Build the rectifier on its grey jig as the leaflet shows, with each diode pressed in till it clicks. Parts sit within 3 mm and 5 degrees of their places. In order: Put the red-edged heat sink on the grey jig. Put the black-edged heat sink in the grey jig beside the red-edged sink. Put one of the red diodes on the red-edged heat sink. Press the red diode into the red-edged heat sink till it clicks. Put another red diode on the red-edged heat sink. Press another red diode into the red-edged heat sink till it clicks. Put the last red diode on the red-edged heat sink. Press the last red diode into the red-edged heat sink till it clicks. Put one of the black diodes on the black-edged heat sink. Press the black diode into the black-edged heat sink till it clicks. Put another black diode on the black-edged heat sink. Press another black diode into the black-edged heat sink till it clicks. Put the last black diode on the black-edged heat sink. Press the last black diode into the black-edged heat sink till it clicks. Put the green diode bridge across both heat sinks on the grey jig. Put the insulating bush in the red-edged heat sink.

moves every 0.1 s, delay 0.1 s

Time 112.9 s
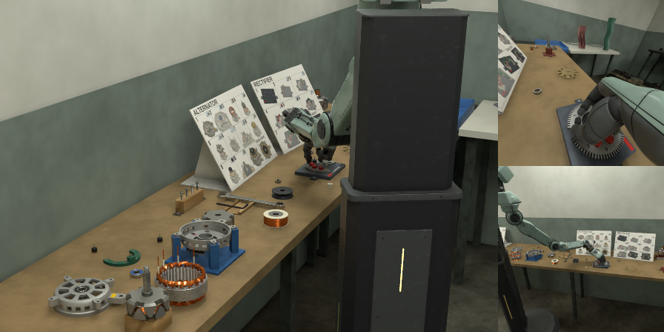C518 R562711903489589545592492538012t519534648i520578651m508553584r487548577e565648781

Rm499500503r500500501
Rm499500503
hold
Rm500500502
R500498500500501501500t500503500i501495499
R500494500499501503500t500504500i501493499
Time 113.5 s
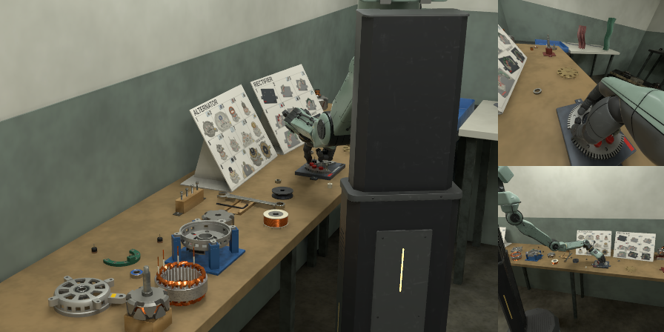C518 R562711903489589545592492538012t519534648i520578651m508552589r487548579e565648781

R500492501498501505500t500504500i501494500
R500495500497500506500t500504500i500496500
R501498500497500506500t500503500i500496500
R501500500498501505500t500503500i500495500
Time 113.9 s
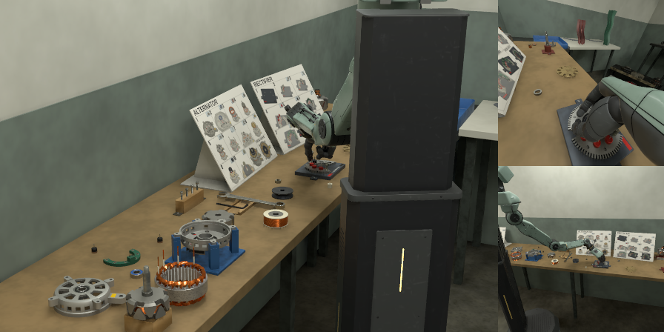C518 R562708903484589543593500537004t520539648i522572650m508552589r487548579e566648781

R501500501498501505500t500504500
R501500500498500504500t500504500i501495500
R501501500499500502500t500504500i501495500
Rt500504500i501495500
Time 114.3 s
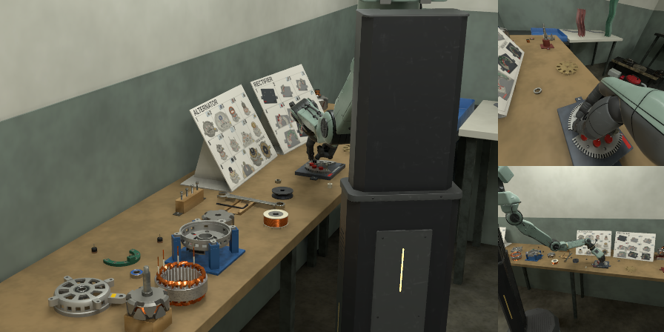C518 R562708903477589540593507536000t520543648i522567650m508552589r487548579e568647782

R500502500t499504500
R500506500t500504500i500499500
R500508500t500502499i500496499
R500510499t501506497i501492497m500500497r500501497
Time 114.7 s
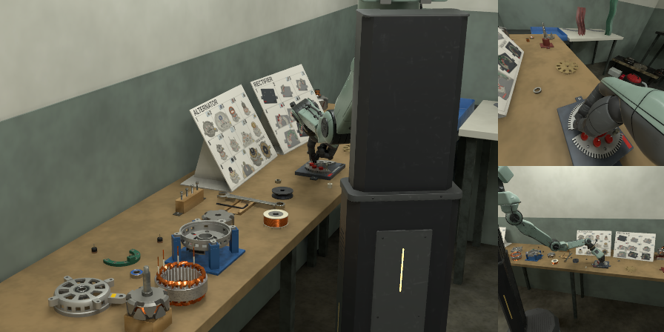C518 R562709903477588541593508535000t519546649i523563651m508552589r487548579e568647783

R499512499t501509496i502489496m500500496r500500496
R499513499
R499513499i501491497m500500496r500500497
R500512499m500500496r500500497
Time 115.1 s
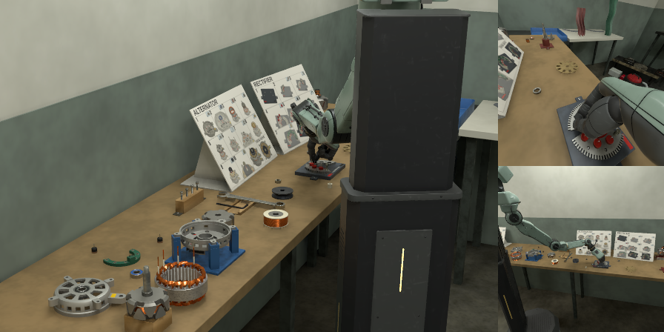C518 R563709903477588541593508536000t520545648i523561650m508552586r487548576e568647783

R498512500
R497513500m500500496r500501497
R496513498
R497513496m500500496r500501497
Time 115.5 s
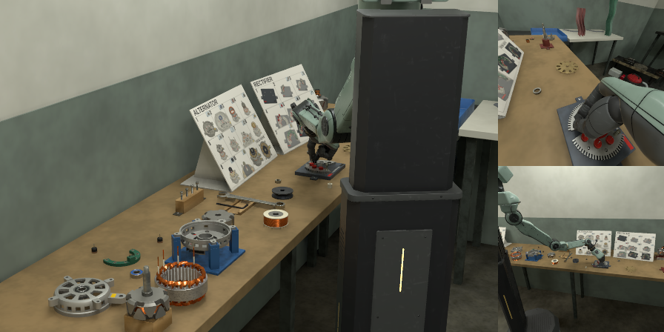C518 R563709904477588541593507535000t520545648i523561650m508552582r487549573e568646783

R498513496
R498513498i502491497m500501497r500501497
hold
R498513499
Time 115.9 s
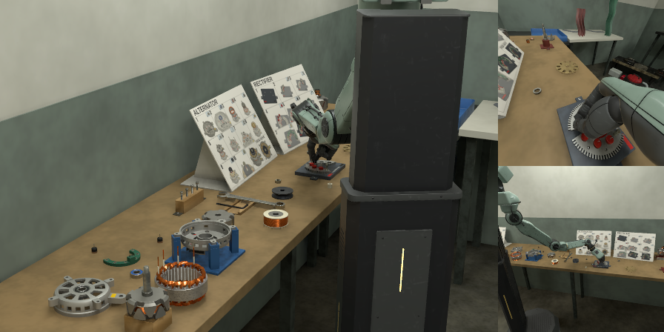C518 R563709903477588542593507536000t520545648i523561650m508553578r487550569e568647783

Rm500501499r500501499
hold
hold
R498506499t500505499i500496499
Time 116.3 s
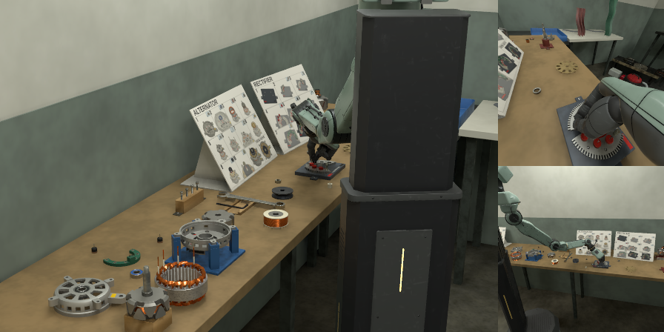C518 R563709903477588542593507535000t520545648i524560650m508554576r487551568e568647783

R498501499t500499500i499500500m500499500r500499500
R498500499i500501500
R498500499
Rt500499500
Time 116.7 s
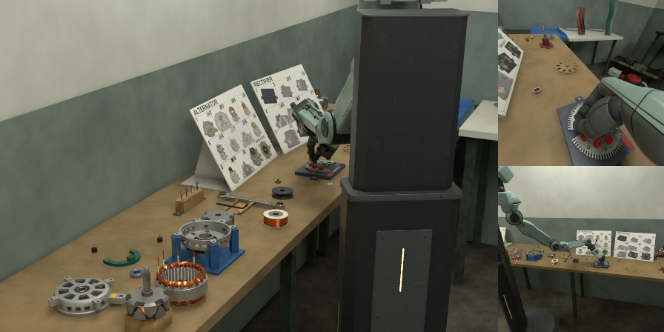C518 R563709903477589540593508535000t520544648i523562650m508554576r487551568e568647782

Rt500498500i500502500
Rt500495500i499509501m500500501r500500501
Rt500491500i498514499m500499507r500499506
R499500499t500489500i497517497m500498509r500497507
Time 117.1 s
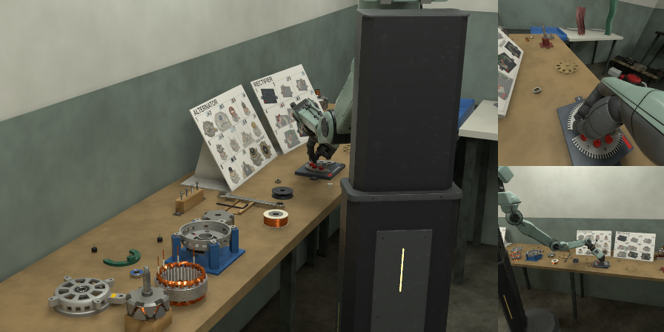C518 R563709903477589540593508535000t520542648i523562650m508553576r487550568e568647783

Rt500490500i495527497m500499509r500498508
Rt500494500i497516499m500500506r500499506
Rt500498500i499503501m500501504r500501505
R500497500t500501500i501493501
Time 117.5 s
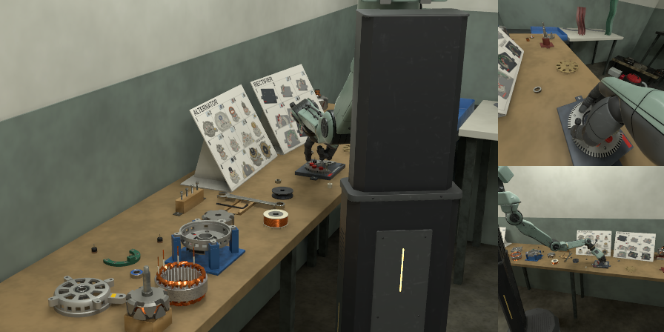C518 R562709903477589540593508536020t519531648i519588649m508552586r487548577e568647782

R499492500t500502500i501493501m500501502
R496487495500499500500i500496501
R491484488500498500500
R484485478500496500500m500500501
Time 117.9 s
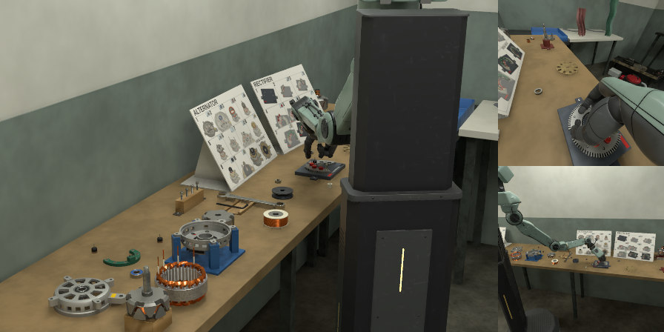C518 R562706902477589540593508536016t520532648i520581650m508553589r487549579e568648781

R478488469500494500500
R473490463500492500500
R470492460500491500500
R469493458500490499500
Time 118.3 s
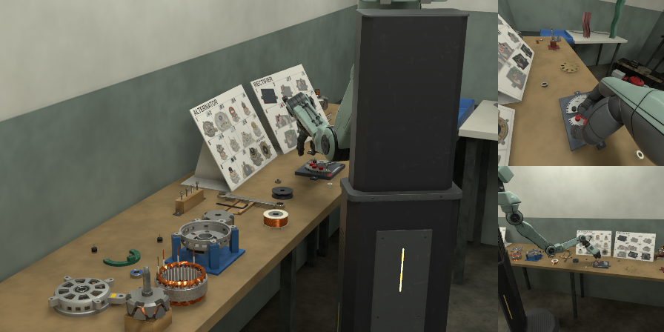C518 R552700889474589538590508544015t520532648i520580650m508553590r487549580e567657769

R469494457501489499500
R468496457500488500500
R468497457500487500500
R469497458500487500500
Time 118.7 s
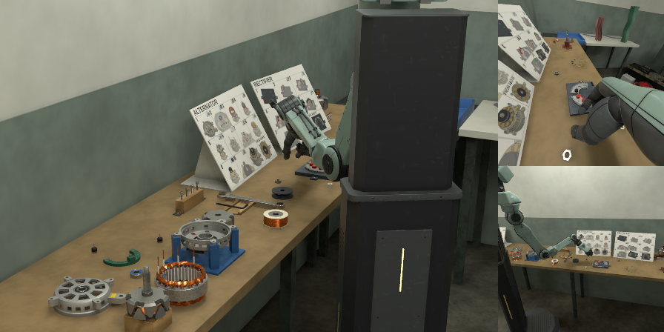C518 R538697870469589535581506558015t520532648i520580650m508553590r487549580e567666753

R469497458500487500500
R468498457500486500500
R468499457500485500500
R468499457500485500500
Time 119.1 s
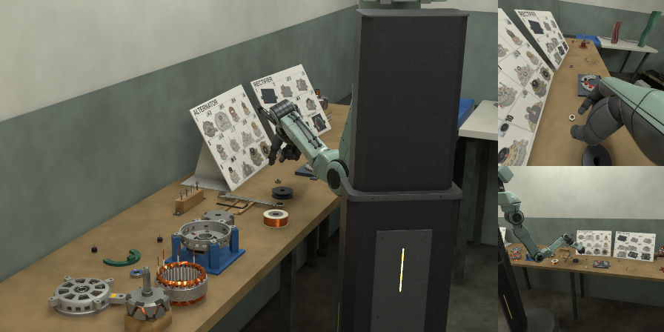C518 R526695854464589530571505571015t520532648i520580650m508553590r487549580e569671739

R468499458501485500500
R468500458501484500500
R468501457500484500500
R468501457500484500500
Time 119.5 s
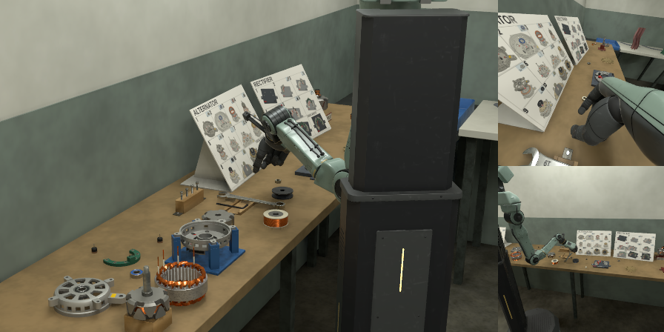C518 R510695832459589521550503586015t520532648i520580650m508553590r487549580e573673728

R468501457500484501500
R468501458500484501500
R467502457500484500500
R467502457501484500500
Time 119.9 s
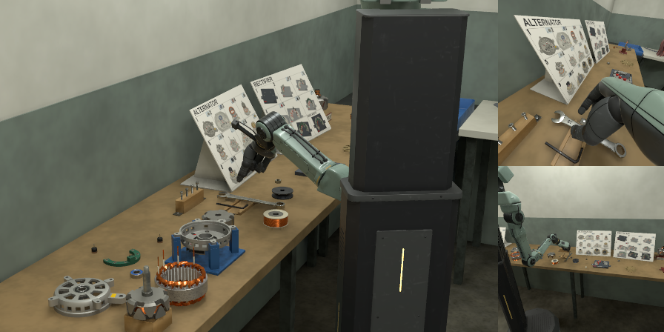C518 R496695813455589512529502596015t520532648i520580650m508553590r487549580e577674721

R468503458501485501500
R468504458500485501500
R468504457500485501500
R468505457500486501500
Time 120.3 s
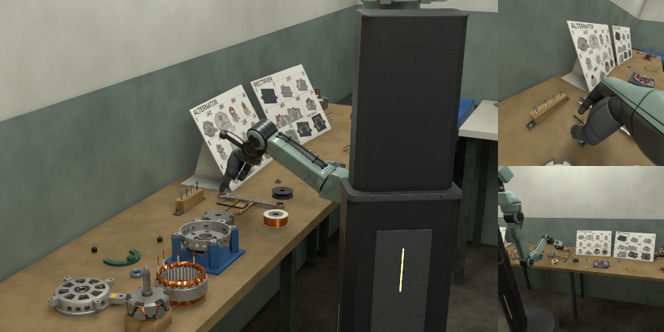C518 R482696793454589503507500600015t520532648i520580650m508553590r487549580e579675718

R467505457500486501500
R467506457500487501500
R467507457500488500500
R467507457500488501500
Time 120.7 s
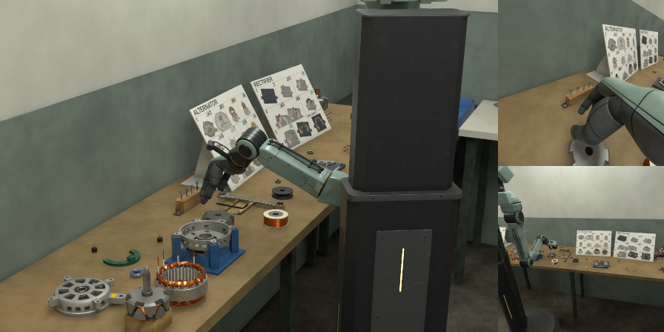C518 R468698774454589495487499599015t520532648i520580650m508553590r487549580e579675717

R468508457500489501500
R470509461499491501500
R473509465499492501500
R478509471500493500500
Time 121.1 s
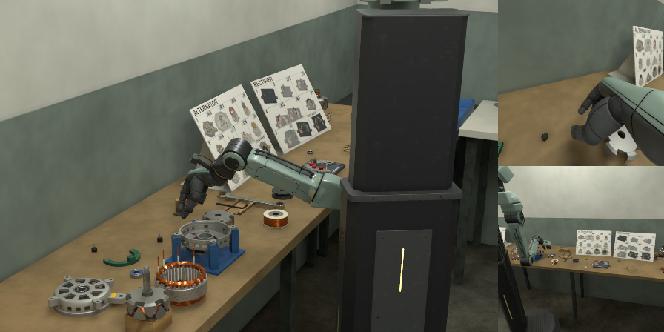C518 R454702755455588489472498596015t520532648i520580650m508553590r487549580e574674717

R483509477500495500500
R488508483499497501500
R493507490499498501500
R496505495
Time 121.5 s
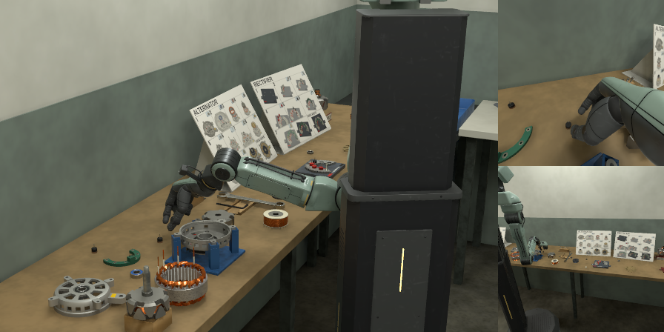C518 R446706745456588485465498594015t520532648i520580650m508553590r487549580e570674716

R498503498500499500500
hold
hold
R497503500
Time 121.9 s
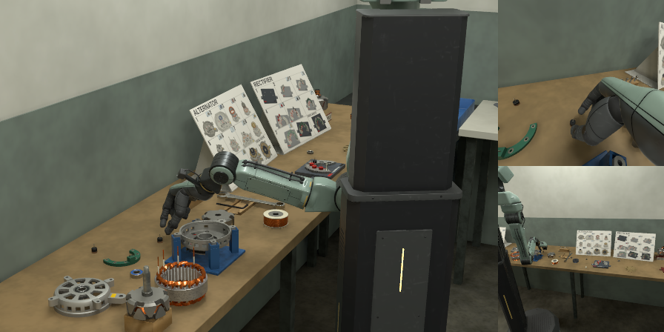C518 R445707743456588484463498593015t520532648i520580650m508553590r487549580e569674716

R493507500
R491511501
R491514501500500501500
R495513500
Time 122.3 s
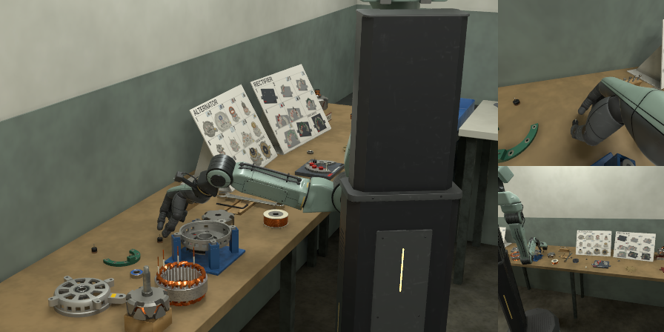C518 R443710743456588484463498593015t520532648i520580650m508553590r487549580e567673716

R499510500
R500507500
R500504500
hold
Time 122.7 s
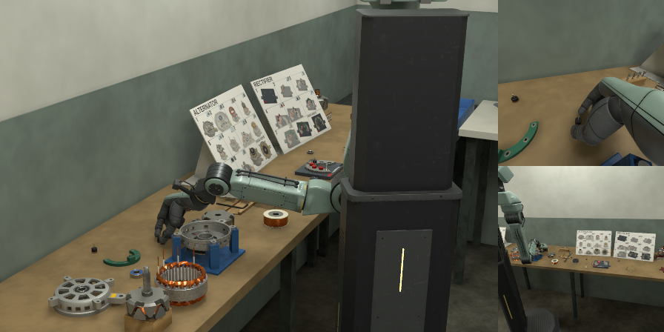C518 R441715743455588484463498593015t520532648i520580650m508553590r487549580e567673716

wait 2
Rt500502501i501495500
Rt500503501i501493500
Rt500504500
R500501500t500506500i501493500
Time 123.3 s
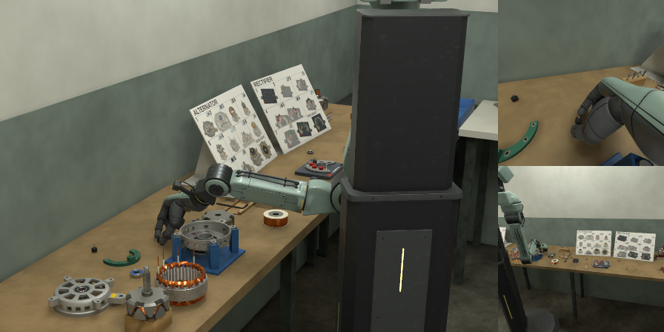C518 R441715743455588484463498593012t520533649i521577651m508553590r487549580e567673716

Rt500506500i501494500
Ri500494500
Rt499506500i500493500
Rt499504498i500495498m500500499
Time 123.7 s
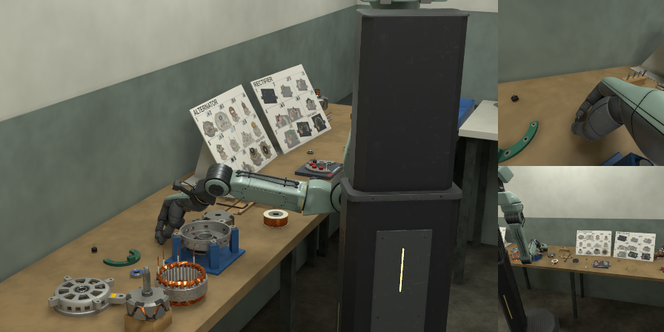C518 R441715743455588484463498593004t520538649i522570651m508553590r487549580e567673716

Rt500508497i502492497m500500497r500500497
Rt500509497i502492496m500499496
R500499500t500506498i501495498m500500496r500500496
R500495500t500504499i500496499m500500496r500500497
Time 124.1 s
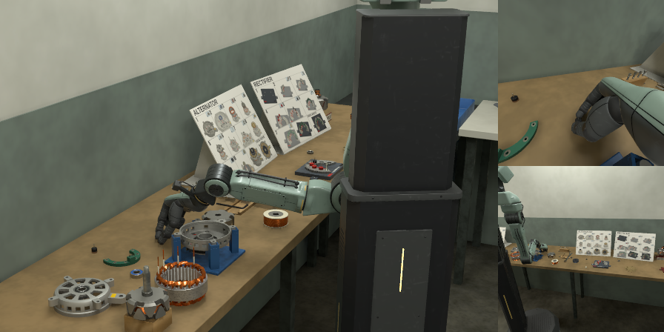C518 R441716743455588484463498593003t520539649i522569650m508553587r487549577e567673716

R502491502m500500496r500500497
R504489504m500500497r500501497
R510488508500501500500
R516486514500502500500
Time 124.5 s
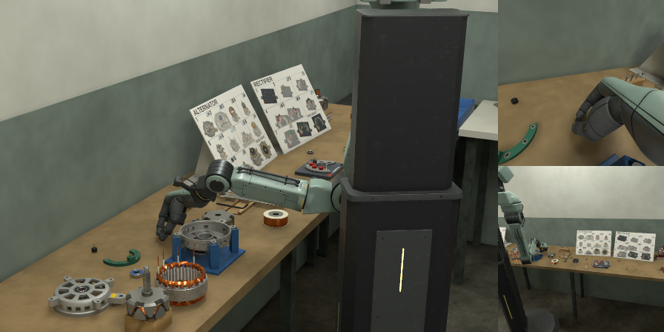C518 R442712744455588484463498593003t520538649i521569651m508552582r487549574e567673717

R523485520500502500500
R528485525500503500500
R532485529500504500500
R534485533500504500500
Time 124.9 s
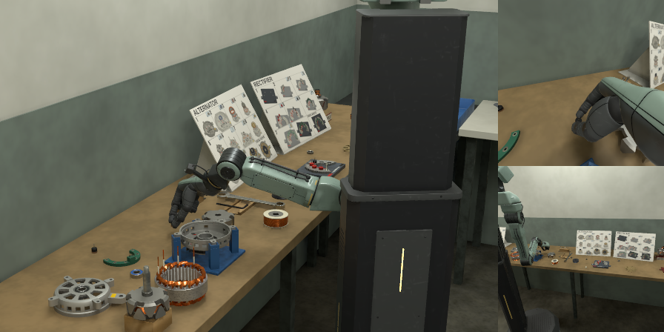C518 R451706753454588486467498594003t520538649i521569651m508553582r487550572e574674717

R535486535500504499500t501506499i501494498m500500499
R536487536501505499500t501507499i501493498m500500498r500500499
R536489537501506500500t501508498m500501497r500501498
R536490537500506500500t501509498i501492498m500500497r500501497
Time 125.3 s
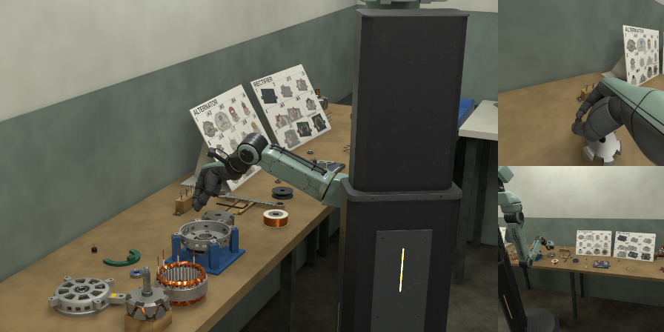C518 R467699768454588489473498596003t520538649i522569651m508553581r487550572e583675715

R535490538500506500500i501492497m500501497r500501497
R535492539501507500500t501508498m500501497r500501497
R535493539501507499500
R535494539500507499500
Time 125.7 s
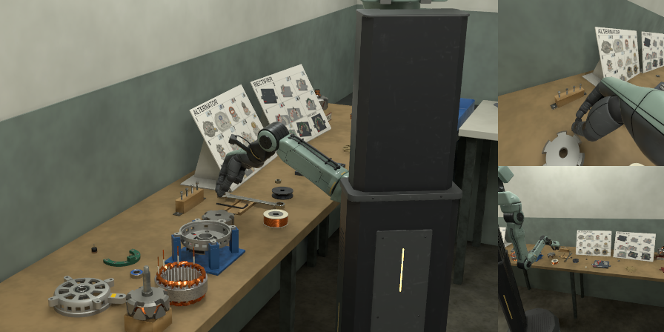C518 R483695785452588493482498598003t520539649i522569650m508554577r487551569e587675713

R534494540500507499500
R533495540501507500500
R533496540501507500500
R533497540501508499500
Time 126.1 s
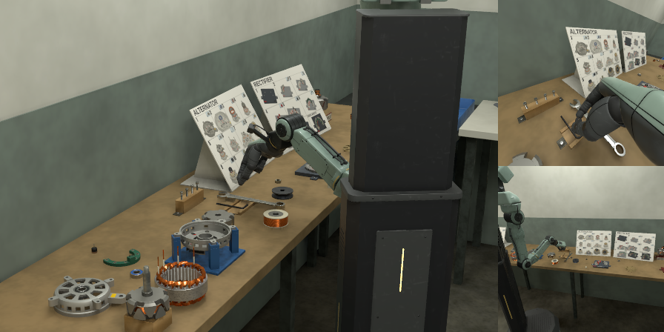C518 R499692803452588497492498600004t520539649i522569650m508554576r487552568e585675713

R533498541501508499500
R533499541500507499500
R532499542500507500500
R531500542501508500500
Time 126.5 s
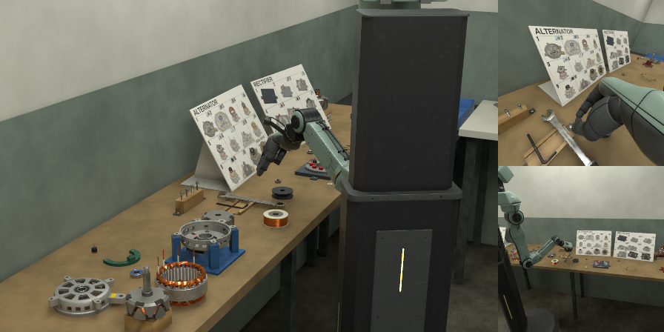C518 R514691821452588503502498600004t520539649i522569650m508554576r487552568e582675719

R531501542501508499500
R531501542500507499500
R531502543500507499500
R530503543501507499500
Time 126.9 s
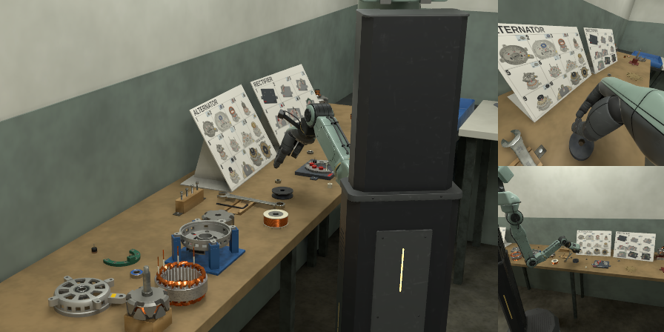C518 R528692840453588507513498599004t520539649i522569650m508554576r487552568e580674729

R530504543501507499500
R529505543500507500500
R529505543501507500500
R528506543501507499500
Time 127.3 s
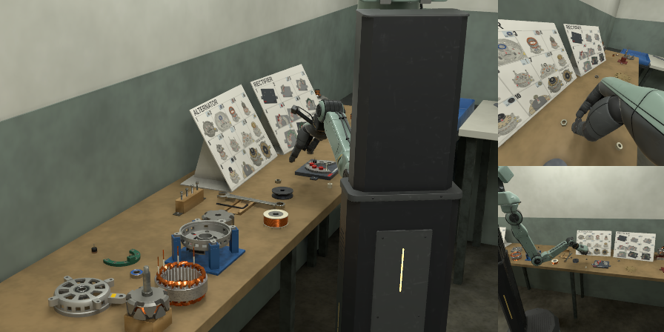C518 R541693860453588512522499597004t520539649i522569650m508554576r487552568e580671742

R527508544501506499500
R527509544501506499500
R527510544500506500500
R526511544500505500500
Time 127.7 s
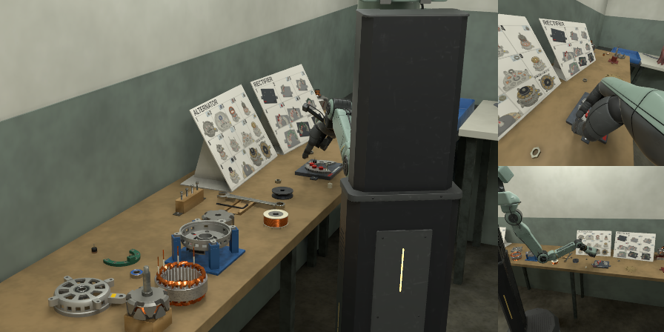C518 R554697879455588516531498595004t520539649i522569650m508554576r487552568e581666756

R523512541501505499500
R520513537501504499500
R516512531501503499500
R512511525501503499500
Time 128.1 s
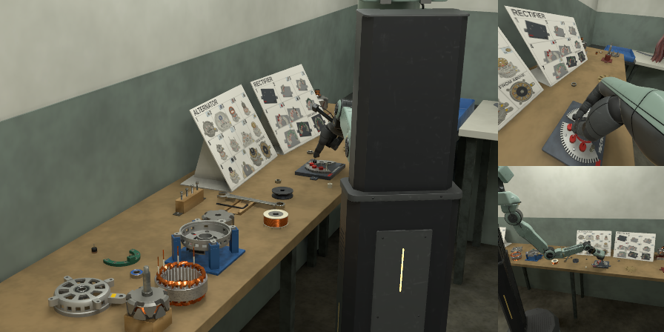C518 R565702898456588518537499593004t520539649i522569650m508554576r487552568e584658771

R508511517
R504510509
R501507504501501500500
R499504501t501507498i501494498
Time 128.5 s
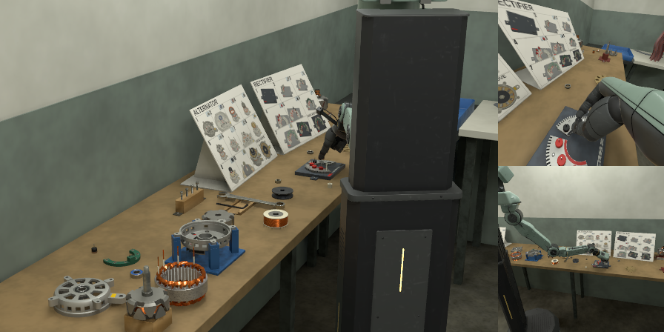C518 R570707906457588520539499592004t520539649i522569650m508554576r487552568e585652779

R499502500t501504499i501496499m500499501r500499501
Rm500499503r500499503
Rm500499504r500499504
Rm500499504r500499503
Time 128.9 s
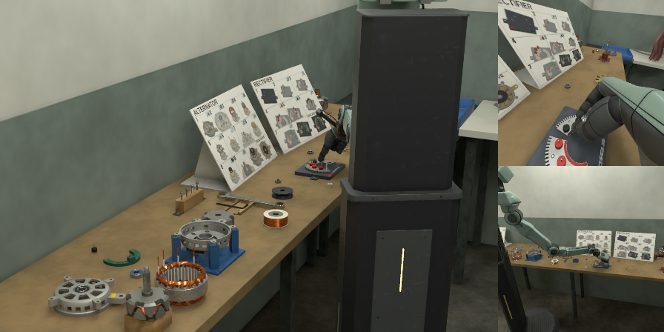C518 R570708906457588521539498592004t520539649i522569650m508554577r487551569e585652780

hold
R499501500
R499503501499500500500
R499504502
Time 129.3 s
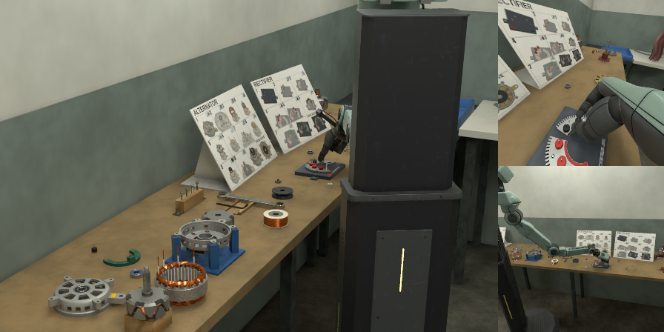C518 R569708906457588521539498592003t520539649i522570651m508553581r487550572e585652780

R499503501499500500500
R500503500
Rm500500501r500500501
R500501500
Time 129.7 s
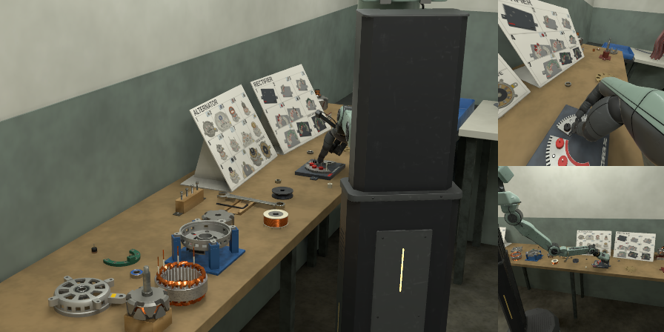C518 R569710907457588519539499592003t520539649i522570651m508553581r487550572e585650781

R500501500
R500501500
hold
R500501500
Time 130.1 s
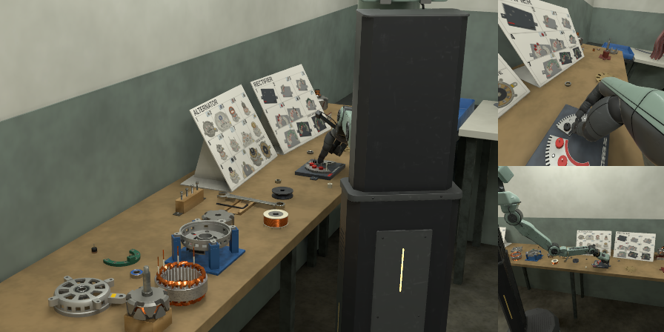C518 R569710907457588519539499592003t520539649i522569650m508553582r487550573e585650781

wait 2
Rt500502499i500498499
Rt499500500i499500500
Rt500499500i500501500
hold
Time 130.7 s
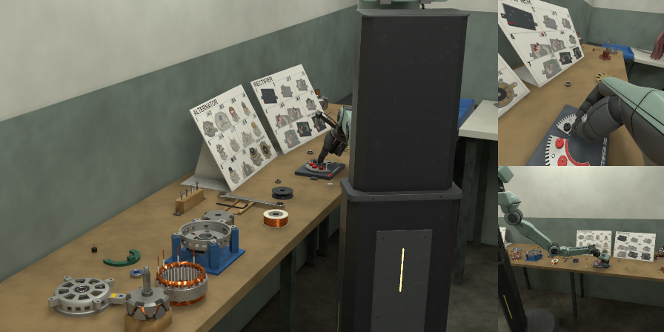C518 R569710907457588519539499592004t520538649i522570650m508553582r487550573e585650781

Rt500499500i500502500
Rt501499500i500502500
Rt500495500i499507500
Ri498510500m500500503r500499503
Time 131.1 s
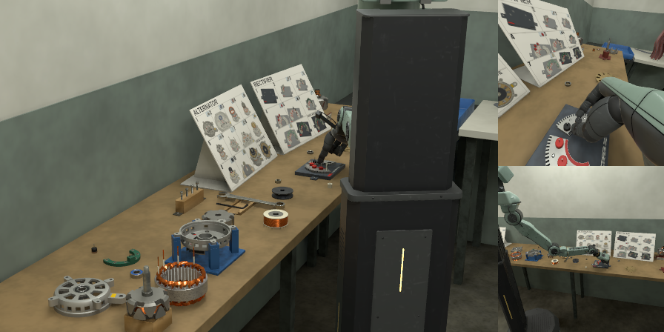C518 R569711907457588519539499592006t520536649i522570650m508553582r487550573e585650781

Rt499497500i498511500m500499504r500499505
Rt500501500i498509500m500499504r500499506
Rm500500503
Rm500500503
